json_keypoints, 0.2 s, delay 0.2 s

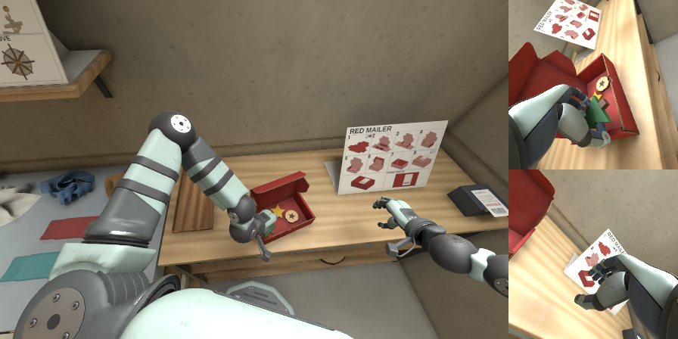R 440 -294 990, 25 6 -97, 94 22 26, 40, tips 13 13 105, 18 66 106, 3 66 105, -10 66 102. L 358 30 872, 0 0 -100, -88 47 0, 20, tips 14 -16 91, 14 -60 92, 5 -38 53, -8 -36 47. Base. Head 14 53. Camera 126 15 1524, 58 15 -80, 25 -97 0
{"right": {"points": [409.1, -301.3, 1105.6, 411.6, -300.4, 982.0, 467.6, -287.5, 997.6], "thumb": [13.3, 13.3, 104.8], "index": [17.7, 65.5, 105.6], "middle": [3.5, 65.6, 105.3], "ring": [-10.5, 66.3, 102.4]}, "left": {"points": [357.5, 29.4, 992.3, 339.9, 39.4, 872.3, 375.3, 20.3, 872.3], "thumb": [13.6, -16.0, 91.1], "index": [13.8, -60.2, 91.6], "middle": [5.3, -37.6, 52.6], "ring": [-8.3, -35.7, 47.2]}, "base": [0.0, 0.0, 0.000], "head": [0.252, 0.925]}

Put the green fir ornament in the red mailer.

{"right": {"points": [409.1, -300.7, 1105.5, 411.4, -300.0, 981.8, 467.9, -287.0, 997.5], "thumb": [13.9, 13.7, 104.8], "index": [17.7, 65.3, 105.6], "middle": [3.5, 65.5, 105.5], "ring": [-10.4, 66.5, 102.4]}, "left": {"points": [385.5, 2.4, 985.3, 373.5, 7.6, 865.4, 396.5, -2.4, 865.2], "thumb": [13.9, -20.2, 89.6], "index": [14.7, -54.4, 89.8], "middle": [5.3, -37.6, 52.5], "ring": [-8.2, -35.7, 47.1]}, "base": [0.1, 0.1, 0.000], "head": [0.253, 0.927]}
